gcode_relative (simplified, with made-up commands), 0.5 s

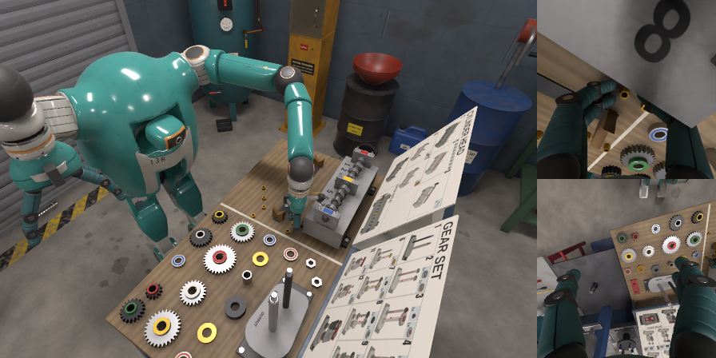R 418 -319 1205, 0 0 -100, 0 100 0, 126, tips 0 -75 146, 12 74 147, -12 74 147. L 547 169 836, -1 0 -100, 69 -73 0, 29, tips 0 23 145, 12 -22 146, -12 -22 146. Base. Camera 901 -342 1629, -49 53 -70, 73 69 1

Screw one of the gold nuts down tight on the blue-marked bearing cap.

T2 G91 G1 X0.0 Y0.0 Z0.0 A0.0 B0.0 C0.0 S15.2
T2 M100 (thumb) 0.0 -5.8 0.0
T2 M100 (index) 0.0 5.5 -0.1
T2 M100 (middle) 0.0 5.8 0.0
